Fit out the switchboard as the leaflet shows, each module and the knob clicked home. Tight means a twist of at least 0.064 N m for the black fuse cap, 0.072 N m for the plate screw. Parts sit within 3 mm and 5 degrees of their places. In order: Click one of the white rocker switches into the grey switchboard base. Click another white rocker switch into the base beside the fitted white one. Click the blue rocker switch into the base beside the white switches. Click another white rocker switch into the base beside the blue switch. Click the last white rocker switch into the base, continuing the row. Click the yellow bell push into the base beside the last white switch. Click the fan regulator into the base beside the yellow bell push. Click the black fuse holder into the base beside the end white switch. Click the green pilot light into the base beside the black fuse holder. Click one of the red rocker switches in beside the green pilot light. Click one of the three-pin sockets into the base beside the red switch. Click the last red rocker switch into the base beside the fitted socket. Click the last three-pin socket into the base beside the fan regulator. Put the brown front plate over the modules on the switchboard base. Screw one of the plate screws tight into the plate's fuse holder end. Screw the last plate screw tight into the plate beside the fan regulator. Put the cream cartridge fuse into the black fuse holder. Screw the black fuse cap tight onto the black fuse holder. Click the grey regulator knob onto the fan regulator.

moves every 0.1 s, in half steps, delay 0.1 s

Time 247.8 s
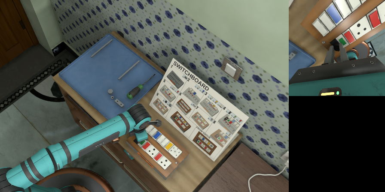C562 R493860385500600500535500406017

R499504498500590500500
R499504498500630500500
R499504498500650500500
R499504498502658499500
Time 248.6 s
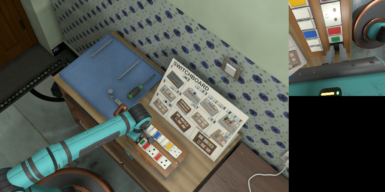C562 R492860385499600499429499430017

R500504500501662497500
R500504500501662497500
R500504500500664496500
R500504500500664496500
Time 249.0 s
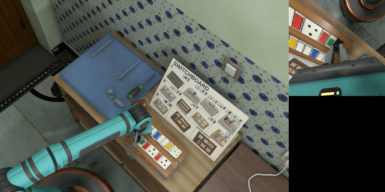C562 R492860385498600499400498505017

R501502497500664496500
R501502497498662496500
R501502497499662498500
R502502499499662498500
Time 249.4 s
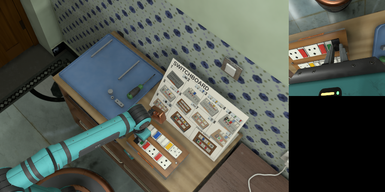C562 R492860385499600500437499578017

R501502497497662499500
R501502497497662499500
R501502497497662499500
R501502497497664499500
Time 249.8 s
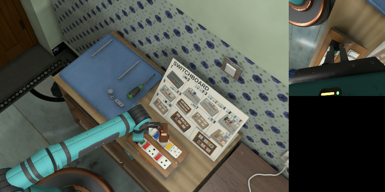C562 R492860385499600501515499599017

R501502497496664500500
R501502497496664502500
R501502497496662502500
R501502497498662501500
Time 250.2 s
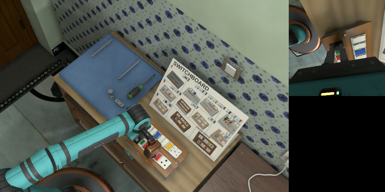C562 R492860385500600501577499564017

R501502497498662501500
R501502497499662503500
R501502497501654502500
R501502497501616502500
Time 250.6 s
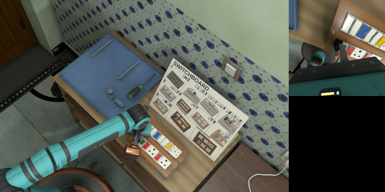C562 R492860385501600500597500476017

R501502497500572500500
hold
hold
hold
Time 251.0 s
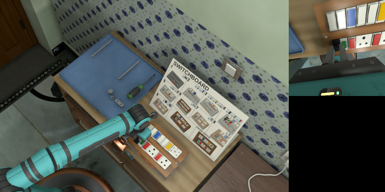C562 R492860385500600500574500433017

hold
hold
R499502498500456500510
R499502498500410500508
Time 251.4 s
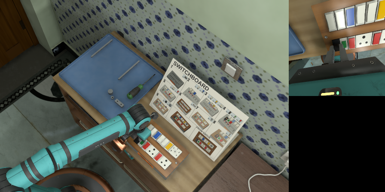C562 R493860385500600500573500431017

R499500498500368500500
R498496496500352500500
R499496498500346500500
R499496498500344500500
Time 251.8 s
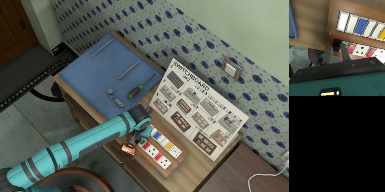C562 R493861385500600500597500477025

R497496499500342500500
R497496499502342499500
R497498499502342499500
R499498498502344499500
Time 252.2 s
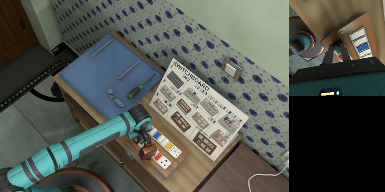C562 R493861385499600500589501545025

R499498498500344500500
R499498498500344500500
R497498499500342500500
R497498499502342499500
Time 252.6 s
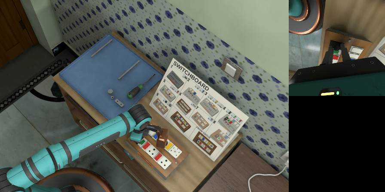C562 R493861385499600500519501598025

R497498499502342499500
R499498498502342499500
R499498498500344500500
R499498498500344500500
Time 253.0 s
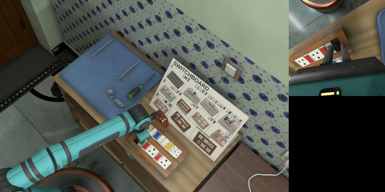C562 R493861385500600500441500581025

R499498498500344500500
R499498498501342502500
R499498498501342502500
R499498498501342502500
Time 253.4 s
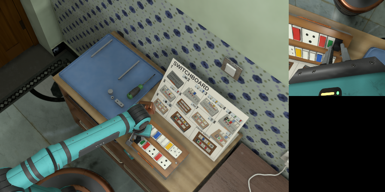C562 R493861385500600500401500513025

R497498499500344500500
R497498499500344500500
R497498499500344500500
R500498500500342500500
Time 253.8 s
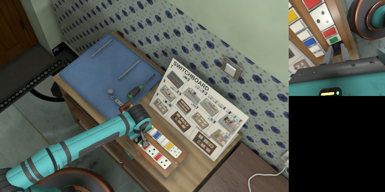C562 R493861385500600500422500437025

R500498500500370500500
R499498498500414500475
R499498498500486500500
R499498498500556500500
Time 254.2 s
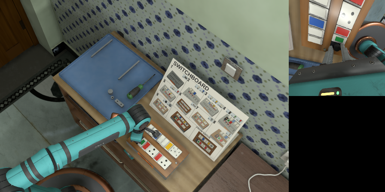C562 R493861385500600500477500403025

R499498498500610500500
R499498498500640500500
R499498498500652500500
R499498498500656500500
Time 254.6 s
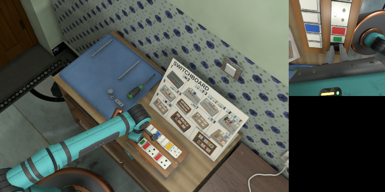C562 R493861385500600500456500410017

R500498500502656499500
R500498500501658497500
R500498500501658497500
R500498500501658497500
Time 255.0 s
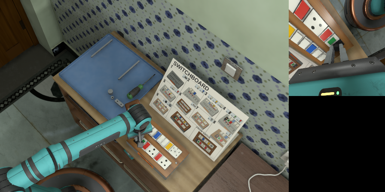C562 R492861385499600499402499479017

R500498500501656497500
R500498500500656496500
R502498499498656496500
R502498499498658496500
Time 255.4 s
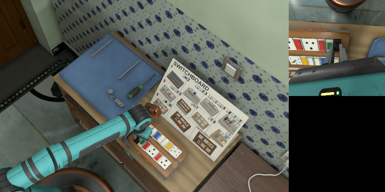C562 R492861385498600500412499548017

R502498499499658498500
R502498499499658498500
R504498498499658498500
R504498498498658496500
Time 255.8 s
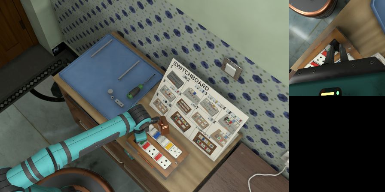C562 R492861385499600500484499599017

R503498497497656497500
R503498497497656499500
R503498497497656499500
R503498497497658499500
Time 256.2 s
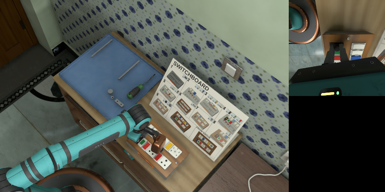C562 R492861385499600500561500579017

R503498497497658499500
R500498496497658499500
R500498496499658498500
R500498496499656498500
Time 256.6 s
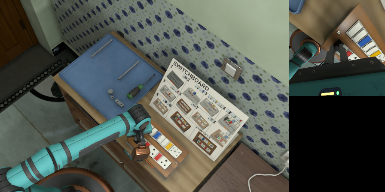C562 R492861385499600500599500510017

R500498496500644500500
R500498496498602501500
R500498496498560501500
hold
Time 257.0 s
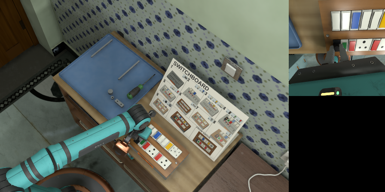C562 R492861385500600500583500445017

hold
hold
hold
R500498496500454500510
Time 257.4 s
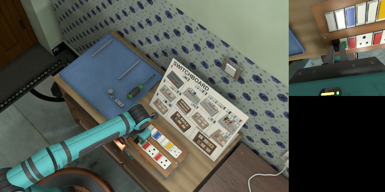C562 R493861385500600500572500431017

R501498497500408500508
R499498498500368500500
R498498501499350498500
R497498499499346498500
